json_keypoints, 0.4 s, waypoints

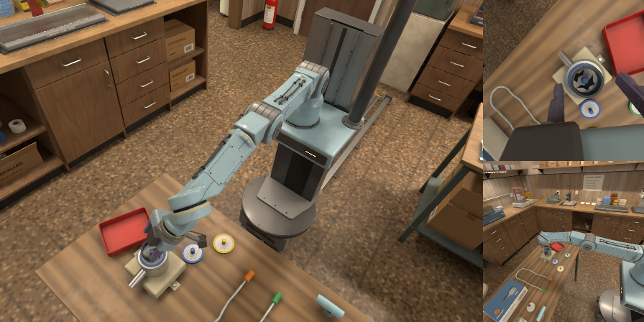R 869 36 962, 44 -25 -86, -50 -87 -1, 72. Base. Camera 1064 380 1706, -58 -37 -72, -61 79 9
{"arm": {"points": [815.8, 65.8, 1065.9, 891.5, 75.7, 962.5, 845.5, -3.9, 962.0]}, "base": [0.0, 0.0, 0.000]}

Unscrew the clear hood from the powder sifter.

{"arm": {"points": [814.6, 56.9, 1027.0, 888.4, 63.1, 923.7, 846.1, -9.3, 923.2]}, "base": [-0.1, 0.0, 0.000]}
